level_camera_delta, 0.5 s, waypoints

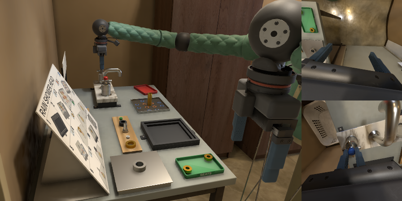R -256 347 1310, 0 100 0, 26 0 -97, 20. L 192 240 362, 0 100 0, 9 0 -100, 110. Base. Camera 493, 2 38 92, 100 -5 0

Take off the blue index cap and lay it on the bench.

R499484500500500500480 L500500500500500500500 B500500500
